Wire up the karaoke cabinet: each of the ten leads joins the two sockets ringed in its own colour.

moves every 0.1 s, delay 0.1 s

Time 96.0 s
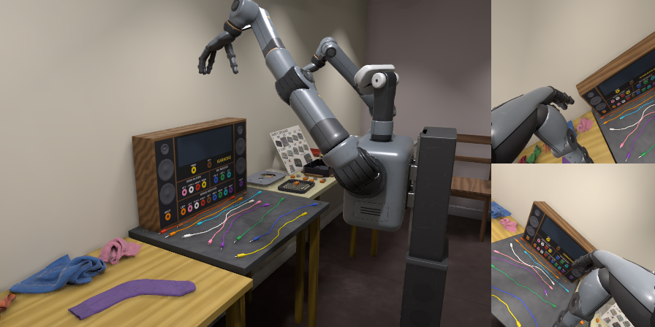C515 R562533685500600500410499545096t517487622i529606624m506607625r482607621e644552666 L478508607501600500589499455096t517513622i529394623m506393625r482393621e536519536

R500479500e501479499 L500479500e499479499
R500479500e501478499 L500479500e500479499
R500479500e500479500 L500479499e501479500
R500479500e500480500 L500479499e500479500
R500480500e500480500 L500480500e499480499
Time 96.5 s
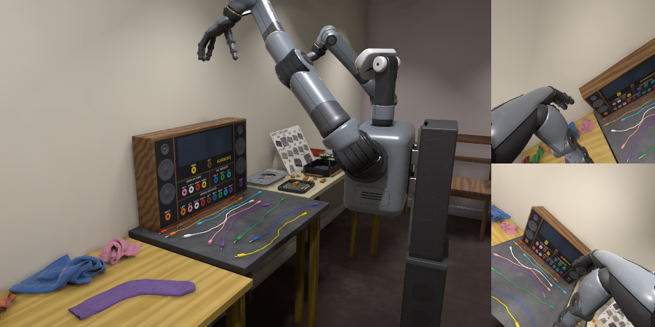C515 R562521685500600500410499545096t517487622i529606624m506607625r482607621e644541666 L478496606501600500589499455096t517513622i529394623m506393625r482393621e536507536

R500480499e501479500 L500480500e499480499
R500480499e502479499 L500481500e499480498
R500482500e505477497 L500483500e496479493
R500487500e510477494 L500487499e492481488
R500492499e507485496 L500492499e494488493
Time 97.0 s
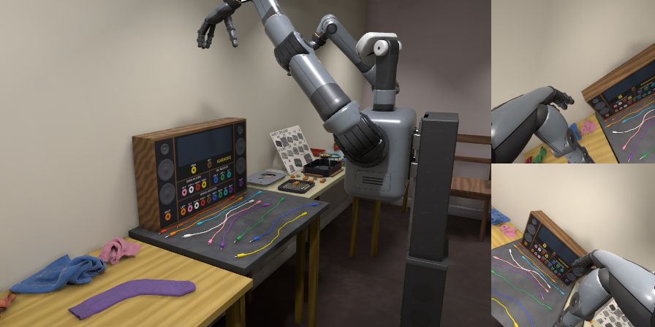C515 R562511685500600500410499544096t517487622i529606623m506607625r482607621e645529665 L478486607501600500589499455096t517513622i529394623m506393625r482393621e535496534

hold
hold
hold
hold
hold
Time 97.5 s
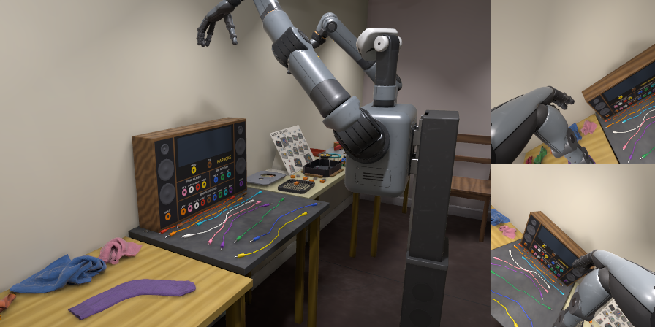C515 R562510684500600501410499545096t517487622i529606623m506607625r482607621e647525664 L478485607501600500589499455096t517513622i529394623m506393625r482393621e533493532

R501499499
Rm500493500r500499500
Rm500467495r502480501
Rm500445474r504449488
Ri500499500m500449458r505438458
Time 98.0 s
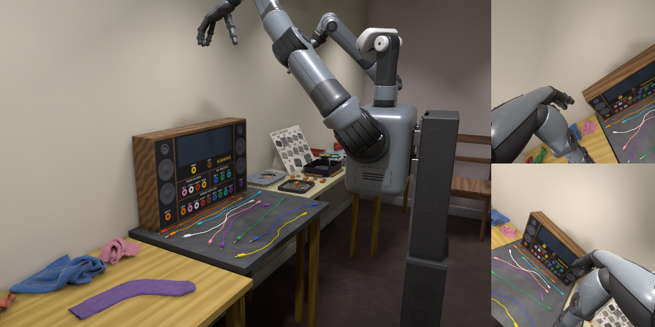C515 R562510684500600501410499544092t517487622i529606623m506584622r483594622e647525664 L478484606501600500589499455096t517513622i529394623m506393625r482393621e533493532

Rm500472461r503458448
Rr501485461
Rm500497492
Rm500499495r500500495
Rm500500496
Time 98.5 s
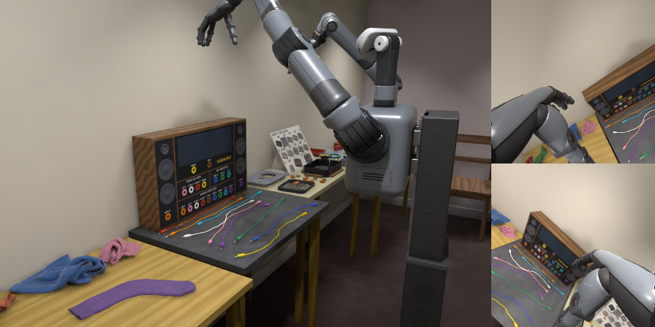C515 R562510684500600501410499545071t517487622i529605624m506543578r487540568e647525664 L478484606501600500589499455096t517513622i529394623m506393625r482393621e533493533

R498502501499501500500
R494508502498503499500
R488517503497505498500
R481526504495508497500e486511510
R475535505493512496500e480517513
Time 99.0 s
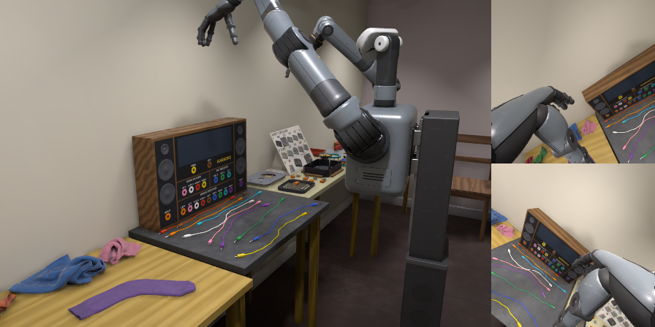C515 R558515685502600497413503550071t517487622i529605624m506544575r487540567e646526665 L479484606501600500589499455096t517513622i529394623m506393625r482393621e533493533

R471544506492515495500e477521514
R468552504492517495500e476527514
R466560500492519496500e474531513
R466567496492521497500e474538511
R468572491492523497500e475543508
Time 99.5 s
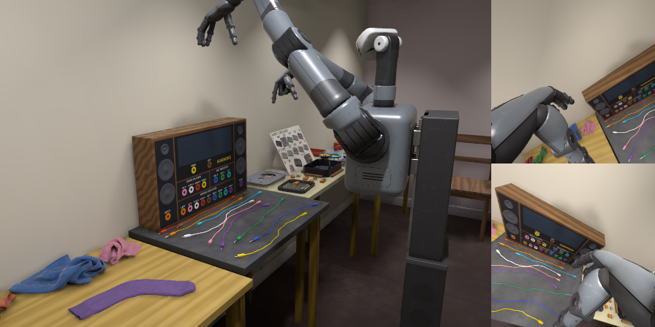C515 R541544686506598479434520573071t517487622i529605624m506544575r487540567e633539673 L478484607501600500589499455096t517513622i529394623m506393625r482393621e533493532

R470575487493525498500e474550504 Le500500500
R472577486495527500500e476557499
R477577487498527502500e482560493
R484575486501527504500e488563486
R490567485502527506500e493561480
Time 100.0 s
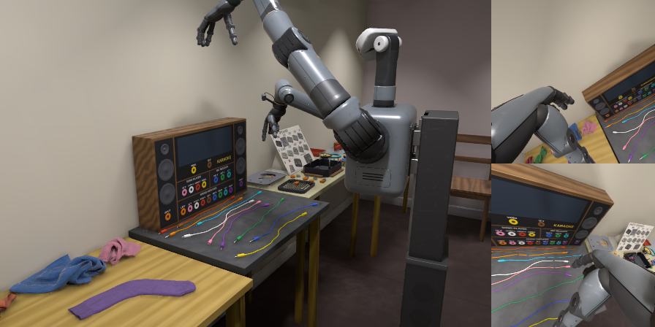C515 R526586679493595469476528593071t517487622i529605624m506544575r487540567e620568673 L478485607501600500589499455096t517513622i529394623m506393625r482393621e533493533

R496555488504524507500e498554477
R502545491506521507500e502547476
R506536493507519507500e505541475
R508530494508518507500e506536474
R509525493507517506500e506532474
